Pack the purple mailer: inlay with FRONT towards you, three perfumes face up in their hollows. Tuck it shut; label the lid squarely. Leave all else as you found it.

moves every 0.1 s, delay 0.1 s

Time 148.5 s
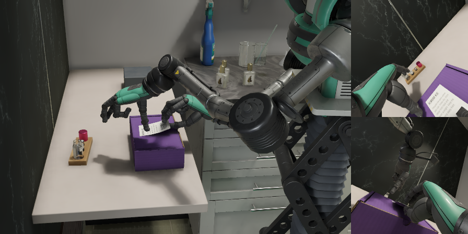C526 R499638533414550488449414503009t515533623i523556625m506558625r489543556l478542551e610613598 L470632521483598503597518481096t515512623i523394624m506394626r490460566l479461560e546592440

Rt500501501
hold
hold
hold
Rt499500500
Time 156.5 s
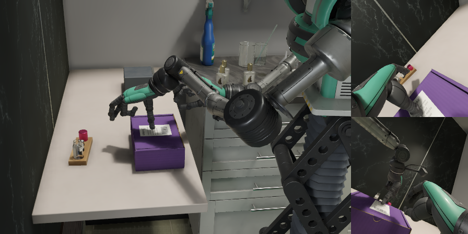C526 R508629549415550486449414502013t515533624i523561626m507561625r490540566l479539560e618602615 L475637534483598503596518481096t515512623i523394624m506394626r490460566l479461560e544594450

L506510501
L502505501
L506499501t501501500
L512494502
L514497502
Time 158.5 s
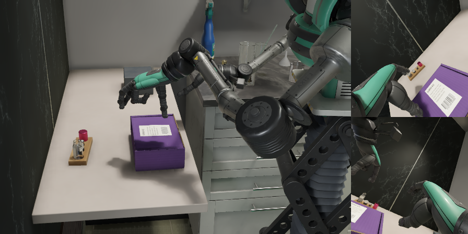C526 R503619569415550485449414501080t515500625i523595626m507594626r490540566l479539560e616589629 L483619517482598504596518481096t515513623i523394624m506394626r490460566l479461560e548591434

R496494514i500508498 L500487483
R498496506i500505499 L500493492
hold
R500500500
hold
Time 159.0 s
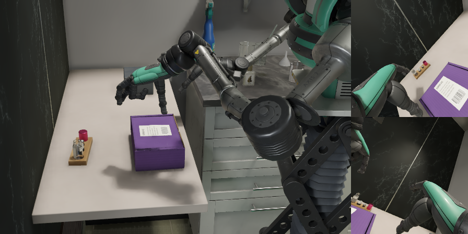C526 R501617574415550485449414502096t515488623i524606624m507606626r490540566l479539560e615584633 L482614511483598503596518480096t515513623i523394624m506394626r490460566l479461560e549588427

hold
hold
hold
hold
hold
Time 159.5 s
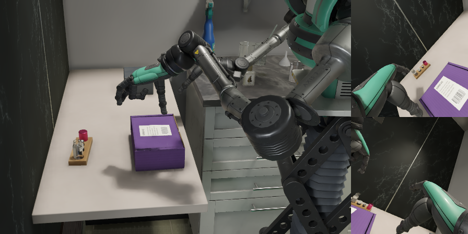C526 R501617574415550485449414502096t515488623i524606624m507606626r490540566l479539560e615584633 L482614511483598503596518481096t515513623i523394624m506394626r490460566l479461560e549588427

hold
hold
hold
hold
hold
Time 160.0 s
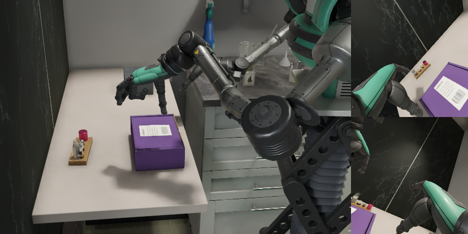C526 R501617574415550485449414502096t515488623i524606624m507606626r490540566l479539560e615584633 L482614511483598503596518481096t515513623i523394624m506394626r490460566l479461560e549588427

done
